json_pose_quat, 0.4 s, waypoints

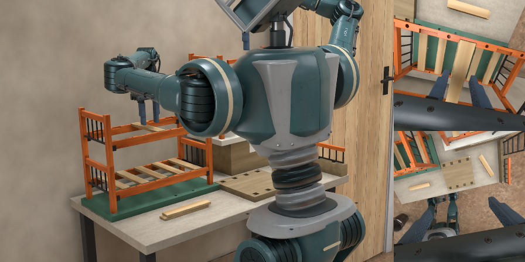R 389 -288 1281, -1 0 -100, 0 -100 0, 110. L 568 45 1053, 0 0 -100, -1 100 0, 40. Base. Camera -863 927 1406, 78 -58 -23, -61 -79 -4
{"right": {"position": [0.389, -0.288, 1.281], "rotation": [0.001, -1.000, 0.000, 0.004], "gripper": 0.110}, "left": {"position": [0.568, 0.045, 1.053], "rotation": [0.000, 0.007, -1.000, 0.000], "gripper": 0.040}, "base": [0.000, 0.000, 0.000]}

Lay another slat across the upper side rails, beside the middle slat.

{"left": {"position": [0.526, 0.042, 1.072], "rotation": [0.000, 0.135, -0.991, -0.001], "gripper": 0.042}}
